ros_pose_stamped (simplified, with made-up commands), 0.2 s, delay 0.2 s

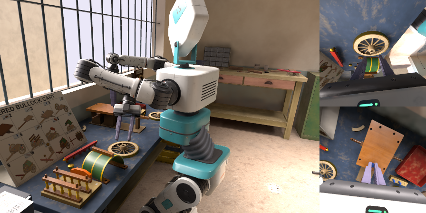R 483 65 939, 1 0 -100, 47 -88 0, 10. L 228 260 866, -35 61 -71, -87 -49 1, 46. Base. Camera -435 969 1334, 52 -80 -31, -83 -56 4
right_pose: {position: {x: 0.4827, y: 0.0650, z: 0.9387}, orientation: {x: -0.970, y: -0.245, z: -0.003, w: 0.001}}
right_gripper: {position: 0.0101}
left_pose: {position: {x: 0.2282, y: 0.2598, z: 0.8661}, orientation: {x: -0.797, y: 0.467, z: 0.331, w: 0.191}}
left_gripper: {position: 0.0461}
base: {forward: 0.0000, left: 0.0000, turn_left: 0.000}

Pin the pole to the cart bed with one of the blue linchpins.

right_pose: {position: {x: 0.4830, y: 0.0651, z: 0.9182}, orientation: {x: -0.969, y: -0.245, z: 0.000, w: 0.001}}
right_gripper: {position: 0.0000}
left_pose: {position: {x: 0.2287, y: 0.2599, z: 0.8657}, orientation: {x: -0.797, y: 0.468, z: 0.331, w: 0.190}}
